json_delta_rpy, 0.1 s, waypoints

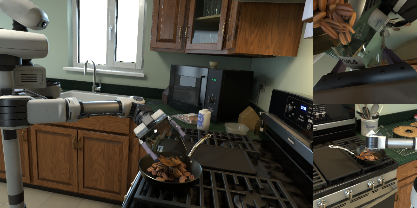R 492 -564 168, -1 -95 -31, 75 -21 63, 94. Camera 121 -1009 417, 56 80 -21, 82 -56 7

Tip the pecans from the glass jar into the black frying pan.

{"arm": {"position": {"x": 1.2, "y": 0.2, "z": 10.8}, "rotation": {"roll": -1.1, "pitch": 1.5, "yaw": 0.0}, "grip": 0.76}}
